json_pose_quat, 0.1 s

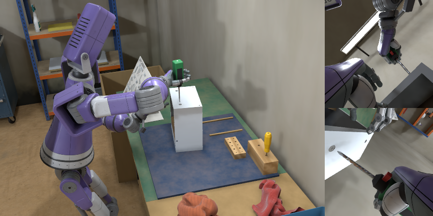R 528 23 1250, 100 1 -4, -2 100 -7, 0, tips 17 46 119, 20 59 121, 5 48 123, -12 58 121. L 427 103 1111, 98 19 0, 0 0 -100, 36, tips 15 -21 124, 21 -73 126, 4 -72 125, -13 -72 122. Base. Camera 134 -1541 1999, 14 86 -49, 98 -20 -6
{"right": {"position": [0.528, 0.023, 1.250], "rotation": [0.693, -0.029, 0.720, -0.018], "gripper": 0.000, "thumb": [0.017, 0.046, 0.119], "index": [0.020, 0.059, 0.121], "middle": [0.005, 0.048, 0.123], "ring": [-0.012, 0.058, 0.121]}, "left": {"position": [0.427, 0.103, 1.111], "rotation": [0.546, -0.543, 0.451, -0.451], "gripper": 0.036, "thumb": [0.015, -0.021, 0.124], "index": [0.021, -0.073, 0.126], "middle": [0.004, -0.072, 0.125], "ring": [-0.013, -0.072, 0.122]}, "base": [0.000, 0.000, 0.000]}

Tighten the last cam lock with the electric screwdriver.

{"right": {"position": [0.528, 0.023, 1.249], "rotation": [0.691, -0.029, 0.722, -0.018], "thumb": [0.022, 0.081, 0.096], "index": [0.020, 0.053, 0.119], "middle": [0.005, 0.036, 0.117], "ring": [-0.012, 0.059, 0.121]}, "left": {"position": [0.427, 0.103, 1.110], "rotation": [0.546, -0.544, 0.451, -0.450]}}
